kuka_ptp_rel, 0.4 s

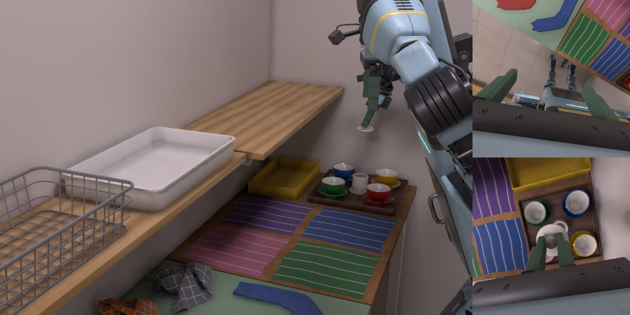R joints 117 126 -75 129 -87 88 20, 241 -566 278, 33 -9 -94, -28 -96 0, 18. L joints 162 40 -85 101 -41 115 -106, 314 188 542, 0 0 -100, 0 -100 0, 110. Torso joints 448. Base. Camera 451 1475 842, 11 -94 -33, -99 -12 0

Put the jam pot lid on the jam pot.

R: PTP_REL {A1 0.63, A2 6.80, A3 -12.65, A4 2.71, A5 -6.81, A6 -9.75, A7 -3.90}
R: GRIP(13.6)
L: PTP_REL {A1 0.12, A2 -0.07, A3 0.06, A4 -0.14, A5 0.04, A6 0.11, A7 0.02}
